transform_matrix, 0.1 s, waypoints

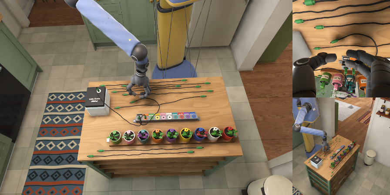R 598 -627 981, 18 -24 -95, 48 87 -13, 23, tips 0 -24 159, 15 22 160, -15 22 160. Base. Camera 1235 -768 2071, -48 15 -87, 37 93 -4
matrix: -0.862 0.475 0.178 0.598 0.429 0.870 -0.245 -0.627 -0.271 -0.135 -0.953 0.981; gripper: 0.023; thumb: 0.000 -0.024 0.159; index: 0.015 0.022 0.160; middle: -0.015 0.022 0.160
base: 0.000 0.000 0.000

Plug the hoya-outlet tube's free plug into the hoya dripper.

matrix: -0.217 0.973 0.074 0.589 0.969 0.224 -0.107 -0.646 -0.120 0.049 -0.992 0.975; thumb: 0.000 -0.025 0.159
base: 0.000 0.000 -0.001
